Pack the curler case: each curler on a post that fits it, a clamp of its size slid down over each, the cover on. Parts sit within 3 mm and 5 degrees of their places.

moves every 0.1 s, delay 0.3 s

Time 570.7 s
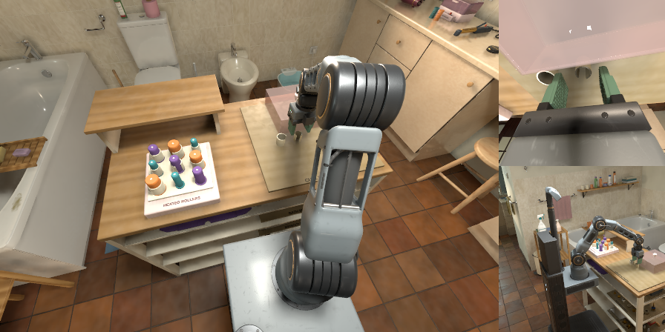C555 R546639390499600500597501524053e538549316

R500509500500500500488
R500518499
R500521499
R500517499
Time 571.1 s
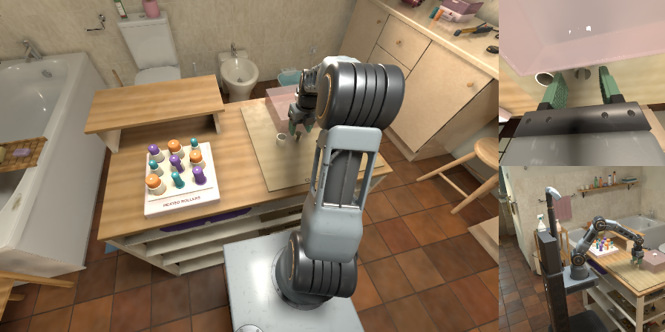C555 R545641390500600500597500524053e538550317

R500510500
hold
hold
hold
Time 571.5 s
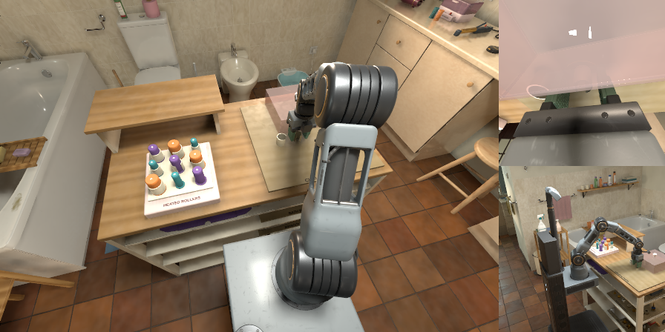C555 R545648389500600500597500524042e538551319

hold
hold
R500500500500500500460
hold
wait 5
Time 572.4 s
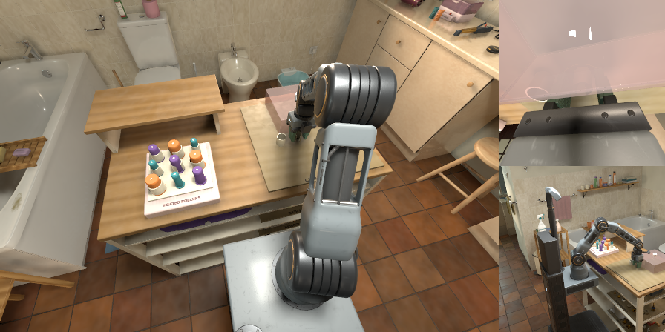C555 R545648389500600500597500524032e538552319

hold
R500490499
R498474499
R487467493
R470471484
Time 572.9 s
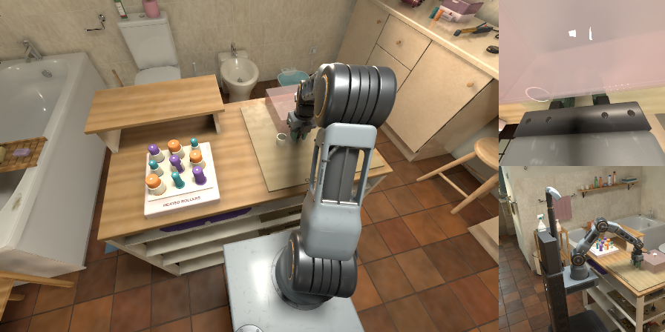C555 R545648389500600500597500524028e538552319

R458479477
R453485474
R451488474
R451490473
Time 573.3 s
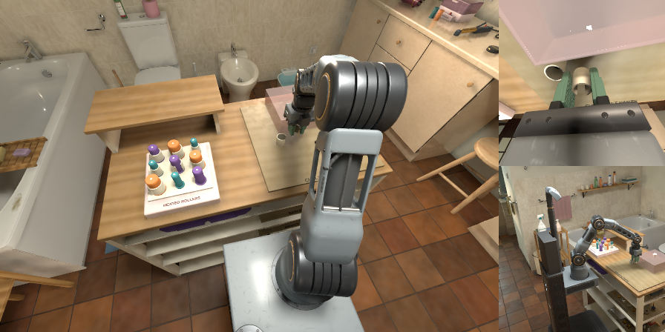C555 R539636386500600500597500524028e535546311

R451491473
R451492473
R450492473
R450491473500499500500
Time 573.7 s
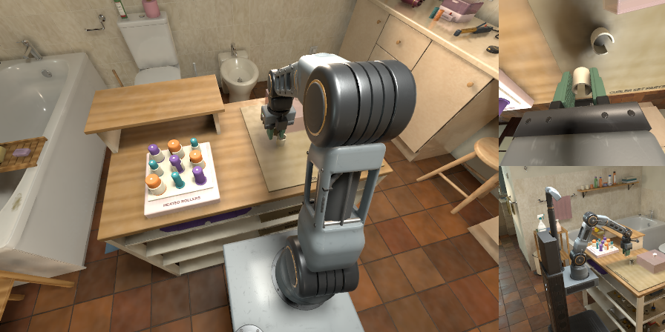C555 R515630373500600500597500524028e527540298

R451491473
R451492474
R450492474
R450492474
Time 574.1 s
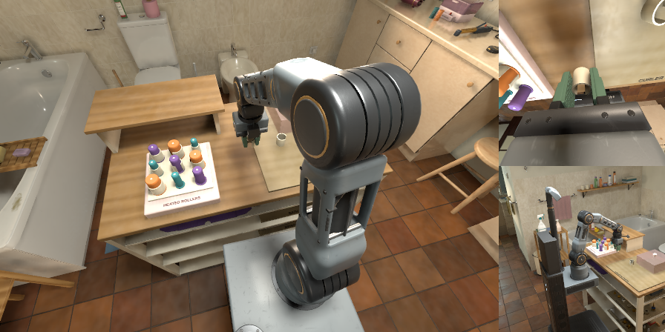C555 R496626363500600501597499524028e524538292

R450492473
R450492473
R450493474
R450494474
